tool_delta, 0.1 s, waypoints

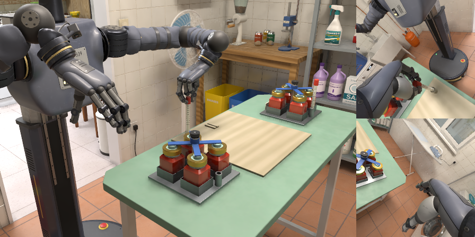R -166 270 625, 0 100 0, 96 0 -28, 96, tips 15 -12 123, 21 106 124, 4 106 125, -13 107 122, -28 104 102. L 32 391 1092, 0 100 0, 91 0 41, 10, tips 15 -34 125, 24 -58 126, 6 -59 125, -10 -40 61, -21 -40 55. Base. Camera 557, 0 39 92, 100 1 0

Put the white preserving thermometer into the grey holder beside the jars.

R499500500 L500500452500500500490t501488496i499507497m500506497r500499496l500500498 B500500500
